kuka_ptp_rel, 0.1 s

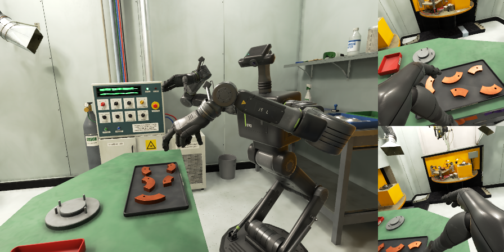R joints 107 64 -51 136 -118 91 -66, 437 -206 338, 62 52 -59, 76 -60 27, 96, tips 15 -12 123, 21 106 124, 4 106 125, -13 107 122, -28 104 102. L joints 93 47 -65 88 91 -68 36, 582 157 169, -11 -45 -89, -97 24 0, 96, tips 15 12 123, 24 -105 124, 6 -106 125, -10 -40 67, -21 -39 60. Torso joints 226. Base. Camera 882 764 371, -46 -86 -21, -88 48 -4

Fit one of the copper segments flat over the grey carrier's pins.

L: PTP_REL {A1 2.26, A2 -2.87, A3 -3.06, A4 -1.65, A5 -0.53, A6 -0.10, A7 -3.75}
